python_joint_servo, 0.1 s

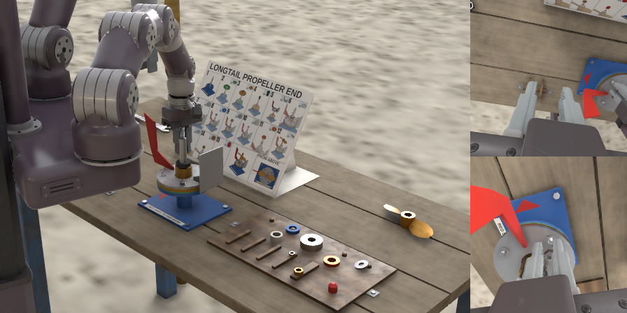R joints -49 61 23 49 0 46 -51, 401 205 139, 0 0 -100, 98 18 0, 12. L joints 33 30 6 103 0 40 -18, 401 414 307, 0 0 -100, 26 -97 0, 30. Torso joints 855. Base. Camera -368 -1420 945, 45 79 -42, 87 -50 0
right.servo_j([-0.856, 1.069, 0.409, 0.863, 0.003, 0.799, -0.895])
right.gripper.move(0.012)
left.servo_j([0.581, 0.527, 0.110, 1.793, -0.001, 0.706, -0.315])
left.gripper.move(0.030)
torso.move(0.855)
base.move(0.000, 0.000, 0.000)

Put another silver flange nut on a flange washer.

right.servo_j([-0.856, 1.074, 0.413, 0.862, 0.003, 0.785, -0.896])
right.gripper.move(0.000)
left.servo_j([0.582, 0.528, 0.110, 1.793, 0.000, 0.706, -0.316])
